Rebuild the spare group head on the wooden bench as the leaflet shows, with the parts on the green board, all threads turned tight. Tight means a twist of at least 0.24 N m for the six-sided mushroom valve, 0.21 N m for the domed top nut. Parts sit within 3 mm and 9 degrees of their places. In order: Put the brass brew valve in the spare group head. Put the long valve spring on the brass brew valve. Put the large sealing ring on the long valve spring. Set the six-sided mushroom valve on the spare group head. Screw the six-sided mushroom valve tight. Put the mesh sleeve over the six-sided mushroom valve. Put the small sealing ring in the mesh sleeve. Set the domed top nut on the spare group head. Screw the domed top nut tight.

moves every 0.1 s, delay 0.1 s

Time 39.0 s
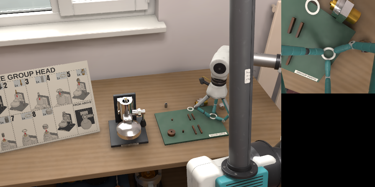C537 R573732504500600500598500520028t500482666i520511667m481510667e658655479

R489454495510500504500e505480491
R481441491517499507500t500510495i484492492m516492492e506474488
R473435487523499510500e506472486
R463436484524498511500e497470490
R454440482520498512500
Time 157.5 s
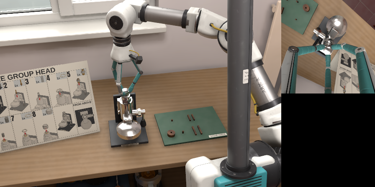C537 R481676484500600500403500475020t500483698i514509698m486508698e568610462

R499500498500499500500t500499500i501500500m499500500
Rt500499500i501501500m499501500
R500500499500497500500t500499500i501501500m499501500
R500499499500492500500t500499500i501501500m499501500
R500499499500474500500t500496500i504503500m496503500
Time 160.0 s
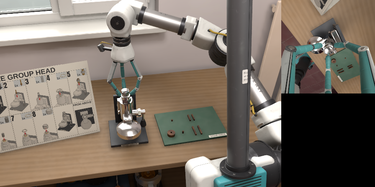C537 R481676484500600500570500572038t500475700i522513700m478513700e567626475

R499499499500427500500
R499499498500427500500
R499500498500427500500
R500499499500426500500
R500499498500430500500e497506503
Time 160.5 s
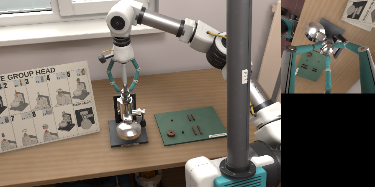C537 R481676484500600500478500598038t500475700i522513700m478513700e566630477

R500499499500449500500
R499499498500470500500
hold
hold
hold
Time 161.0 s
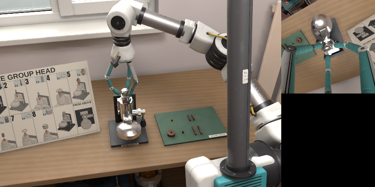C537 R481676484500600500430500571038t500475700i522513700m478513700e565631477

hold
R500499499501499500500t500503500i497499500m503498500
R500499499501498500500t500505500i495498500m505497500
Rt500505500i496497500m505497500
R499498499500497500500t500505500i496497500m505497500
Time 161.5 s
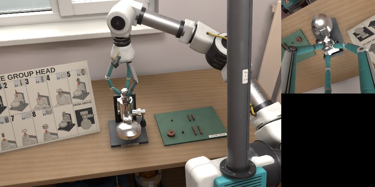C537 R481676484500600500429500570030t500479700i519511700m482510700e566631477

Rt500505500i496497500m505497500
R499499499500499500500t500501500i495498500m501500500
R499499498500502500500t500506498i493496498m508496497
R499499498500508500500t500519493i479488491m524487490
R500499499500526500500t500525490i471483486m532482485
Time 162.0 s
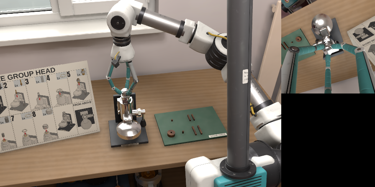C537 R481676484500600500428500569023t500482700i515509700m484509700e565631477

R499499499500546500500m530482486
R499499499500562500500
R499499499500570500500i471485487
R499499499500573500500t500524491i470484486m531481485
R499499499500574500500t500527489i466481483m535478482e502492496
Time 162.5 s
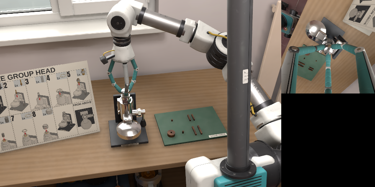C537 R481676484500600500487500599021t500483699i515508699m485509700e566630477

R499499499500574500500t500530487i462479480m538476479
R499498499500574500500t500529488i464480481m537477480
R500498499500574500500t500524491i470483485m531480484
R500498499500574500500i470483486
R500498499500575500500t500522492i472484487m529481486
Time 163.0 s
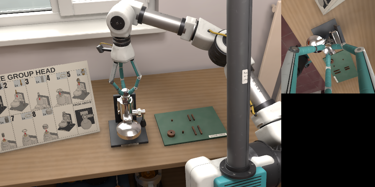C537 R481676484500600500577500564021t500484699i514508699m485509700e567627475

R500499498500575500500
R500499498500574500500
R500498498500574500500t500524491i470483485m531480484e501490494
R500498498500574500500t500522492i471484487m529481486
R500498498500574500500
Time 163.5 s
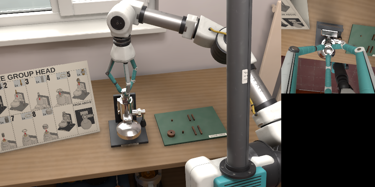C537 R481676484500600500595500469021t500484699i515508699m485509700e568624474

R499499498500574500500
R499499498500574500500
R499499498500574500500
R499498498500574500500e499489491
R499498498500574500500
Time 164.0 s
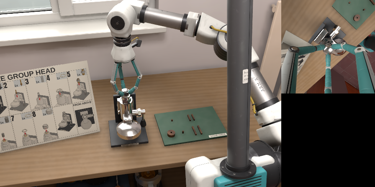C537 R481676484500600500525500403021t500484699i515508699m485509700e569619471

R499498498500574500500
R499499498500575500500
R499499498500575500500t500525491i467483484m532478483
R499499498500574500500t500522492i471486486m528480486
R499499498500570500500t500525491i467483484m532478483
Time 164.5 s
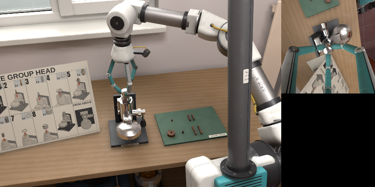C537 R481676484500600500431500428021t500483699i515508699m485508699e569614467

R499498499500552500500t500524491i469484485m531480484
Rt500522492i472485487m529481486
R499498499
hold
Rt500526490i468483484m533479483
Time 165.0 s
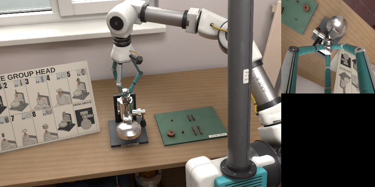C537 R481676484500600500403500475021t500483699i514508699m485508700e569612464

Rt500529489i464481481m536477480
Rt500523492i471484487m529481486
Rt500508498i490495497m510493497
Rt500499500i501500500m499500500
Rt500499500i501501500m499501500
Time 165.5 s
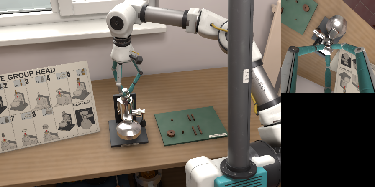C537 R481676484500600500403500475022t500482699i515508699m485508700e569611464

R499499499500499499500t500499500i501501500m498501500
R500499498500497499500t500498500i501501500
R500500498500492499500t500495500i505503500m495503500
R500500498500474500500t500494500e499505504
R500499499500454500500t500497500
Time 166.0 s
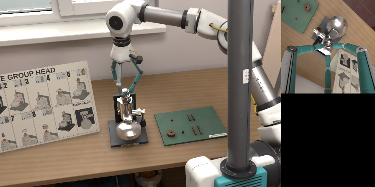C537 R481676484500600500405500470033t500477699i520511700m480511700e568612464

R500499499500438500500t500499500
R499499499500431500500
R499499498500428500500
R499499498500427500500
R499499499501427500500
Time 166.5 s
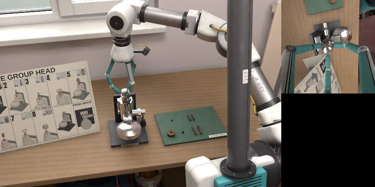C537 R481676484500600500458500409037t500475699i522512700m478512700e568615467

R500499499501427500500e499513510
R500499499500427500500
R500499498500427500500
R500500499500427500500
R499500499500427500500e497512507
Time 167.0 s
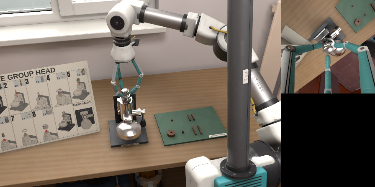C537 R481676484500600500554500416037t500475699i522512700m478512700e568620471

R499499499500427500500
R499499498500427500500
R499499498500426500500
R500499498500426500500
R500499499500426500500
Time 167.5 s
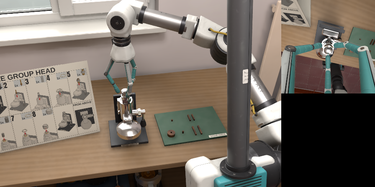C537 R481676484500600499600500499037t500475699i522512700m478512700e567624474

R500499499500427500500e496509504
R500500499500427500500
R499499498500427500500
R499499498500427500500
R499499498500427500500
